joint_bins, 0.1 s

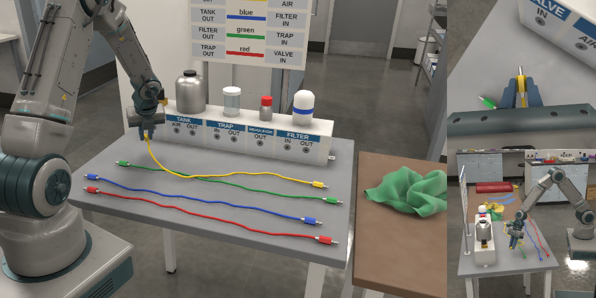R joints -18 33 -1 111 45 21 -75, 567 215 915, 25 33 -91, 79 -61 -1, 16. Torso joints 530. Base. Camera -237 -601 1450, 75 48 -46, 54 -84 1

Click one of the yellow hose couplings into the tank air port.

124 128 122 129 131 125 138 0 128 128 128 128
